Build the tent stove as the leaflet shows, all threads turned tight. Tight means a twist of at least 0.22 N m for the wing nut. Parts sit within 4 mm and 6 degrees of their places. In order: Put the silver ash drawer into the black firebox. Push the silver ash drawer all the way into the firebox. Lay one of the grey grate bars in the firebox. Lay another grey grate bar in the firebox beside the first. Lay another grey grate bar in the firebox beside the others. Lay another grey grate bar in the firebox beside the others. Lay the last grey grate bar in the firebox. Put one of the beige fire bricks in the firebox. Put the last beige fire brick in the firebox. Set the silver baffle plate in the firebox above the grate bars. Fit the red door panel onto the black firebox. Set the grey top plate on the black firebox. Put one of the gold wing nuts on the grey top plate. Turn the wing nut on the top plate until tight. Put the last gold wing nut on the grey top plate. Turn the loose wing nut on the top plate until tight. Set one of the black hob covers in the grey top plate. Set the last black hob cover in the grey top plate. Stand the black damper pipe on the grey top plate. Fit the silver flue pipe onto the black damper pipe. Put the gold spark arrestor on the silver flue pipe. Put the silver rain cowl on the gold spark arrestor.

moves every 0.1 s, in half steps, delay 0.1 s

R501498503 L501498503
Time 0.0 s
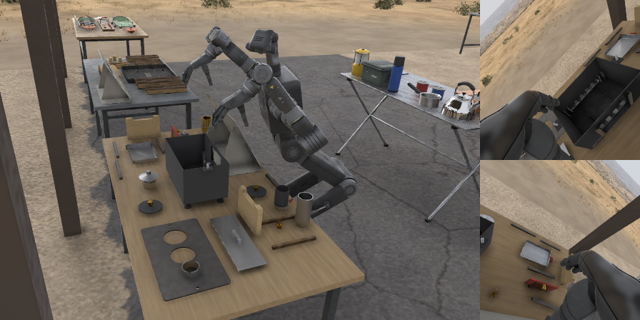C528 R455640706500600500401500487096t515488623i521606624m504606625r487607622l472604602e472602788 L494645599500600500599500513096t515512623i521394624m504394625r487393622l472396602e570653589

R503494503 L503494503
R504484501e500494496 L503484503e498494499
R506472502499500502500e501484496 L506472502499500502500e498482499
R506460502e506472496 L506460502e503468499
R505454504e510464497 L506454502e504458500
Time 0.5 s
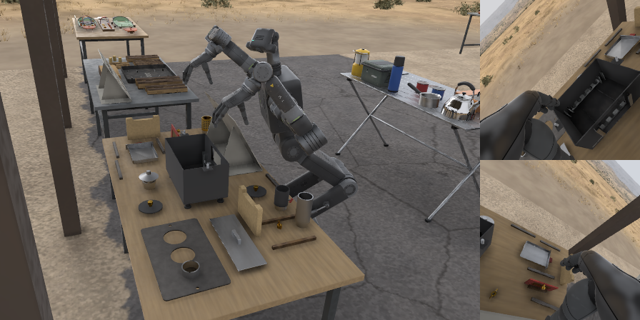C528 R455637706500600500401500487096t515488623i521606624m504606625r487607622l472604602e472601788 L495643599500600500599500513096t515512623i521394624m504394625r487393622l472396602e569652589

R503444503e512460496 L503444503e501450498
R501446503e512460496 L501444503e500450500
R501452503e510462497 L501452503e504454500
R501456503e511458498 L501454503e510452502
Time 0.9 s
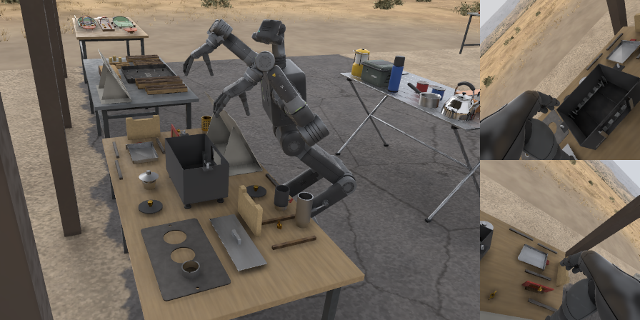C528 R456627706499600500401499487096t515488623i521606624m504606625r487607622l472604602e474593788 L495633599499600500599501513096t515512623i521394624m504394625r487393622l472396602e569643589

R501454503e511456498 L501452503499500502500e510450502
R501454503e511456498 L501454503e510450502
R501452503e510456497 L499450502e508448501
R499452502e511454498 L499450502e508446501
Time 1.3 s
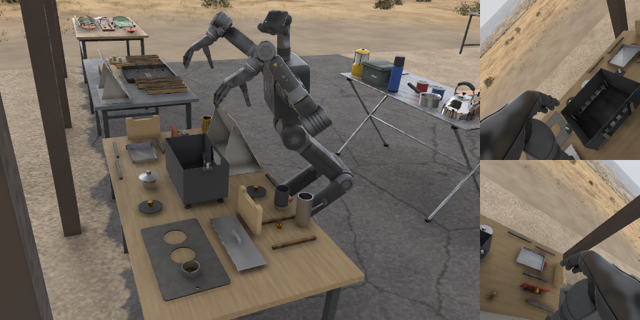C528 R456618706499600500401499487096t515488623i521606624m504606625r487607622l472604602e476585788 L495624599499600500599501513096t515512623i521394624m504394625r487393622l472396602e571633589

R499454502e510456497 L499452502e508448501
R499454502e510456497 L499454504e508448501
R499456502e508458497 L499454504e508450501
R499456504e507458498 L499456504e506450500
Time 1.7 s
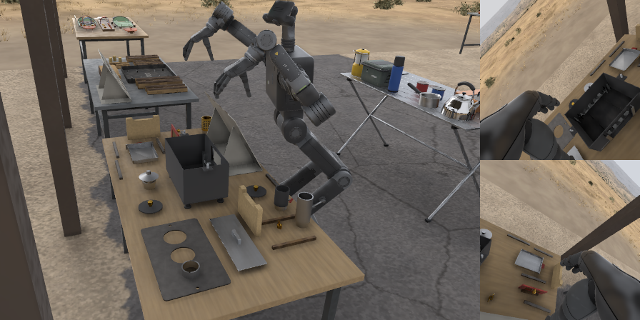C528 R456609706500600500401500487096t515488623i521606624m504606625r487607622l472604602e478577788 L495615599499600500599501514096t515512623i521394624m504394625r487393622l472396602e572623589

R499454504e508456497 L499452502e506448500
R499454502e507456498 L499452502e506450500
R499456502e506456496 L499454502501500498500e504450500
R499454502e506456496 L499454502e504450501
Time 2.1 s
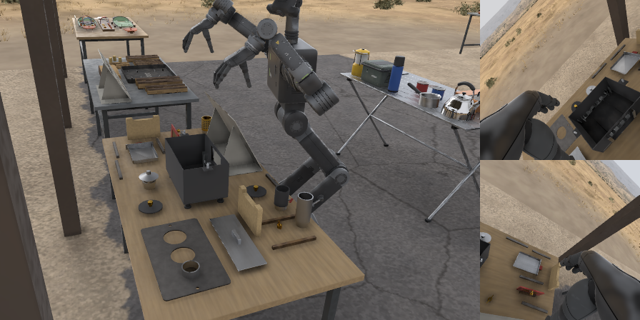C528 R455600706499600500401499487096t515488623i521606624m504606625r487607622l472604602e480568788 L495607599499600500599501513096t515512623i521394624m504394625r487393622l472396602e574612589

R497456501e503458497 L499454502e504452501
R497454501e503456497 L499452504e504452500
R499454502e501456496 L499452504e504452501
R499454504e501454496 L499452502e504450501
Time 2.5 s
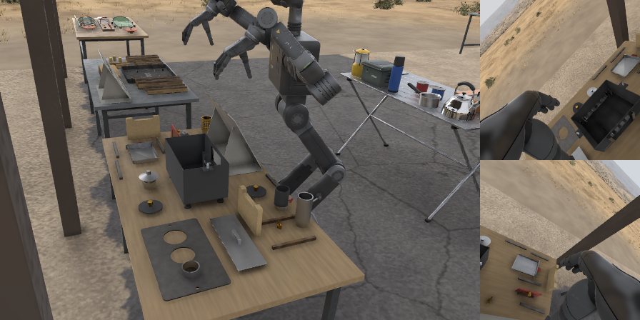C528 R455592706499600500401499487096t515488623i521606624m504606625r487607622l472604602e481560788 L495598599500600500599500513096t515512623i521394624m504394625r487393622l472396602e574603590

R499458504e501456498 L499456502e504456501
R499464504e499462497 L499464502e502462501
R499476502e497474497 L499474502e500476500
R501486503e497488497 L499486502e498490499
